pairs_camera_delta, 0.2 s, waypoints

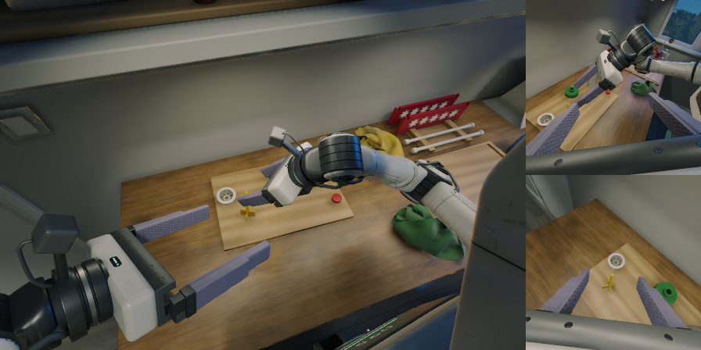R -17 27 589, -53 21 83, 53 -68 51, 88. L -53 85 373, 69 -19 70, 72 28 -63, 128. Base. Camera 1539, 1 -60 -80

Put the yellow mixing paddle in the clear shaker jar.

R: position x=-9 y=+5 z=+15 rotation rx=-0.4 ry=+0.2 rz=-0.1 grip=-40 | L: position x=+0 y=+0 z=+0 | base forward=+0 left=+0 turn_left=+0.0
